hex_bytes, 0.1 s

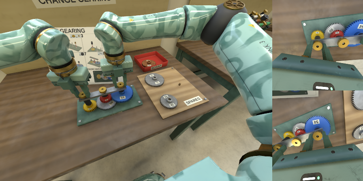R -70 307 309, 0 100 0, 97 0 25, 31. L -219 310 250, 0 100 0, 100 0 3, 31. Base. Camera 413, 0 75 66, 100 0 0

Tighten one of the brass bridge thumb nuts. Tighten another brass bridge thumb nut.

8008008007FC800ADCC49800800800801802AE5C4A800800800
